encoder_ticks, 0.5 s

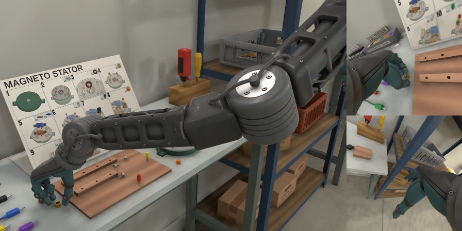R joints 77 31 -103 131 33 -91 103, 384 -29 169, 0 0 -100, 100 1 0, 96, tips 15 -12 123, 21 106 124, 4 106 125, -13 107 122. L joints -39 50 43 63 55 -37 15, 191 869 21, 0 0 -100, -50 -87 0, 23, tips 15 -28 124, 24 -66 126, 6 -66 125, -10 -40 66. Torso joints 468. Base. Camera -501 780 529, 88 -25 -41, -27 -96 1
2926,2403,879,3533,2423,1012,3225,96,15,-12,123,21,106,124,4,106,125,-13,107,122,1601,2614,2539,2762,2671,1624,2219,23,15,-28,124,24,-66,126,6,-66,125,-10,-40,66,468,0,0,2048

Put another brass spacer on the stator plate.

2926,2403,879,3533,2423,1012,3225,96,15,-12,123,21,106,124,4,106,125,-13,107,122,1611,2614,2528,2751,2671,1631,2215,13,15,-33,124,24,-60,126,6,-61,125,-10,-40,65,468,0,0,2048
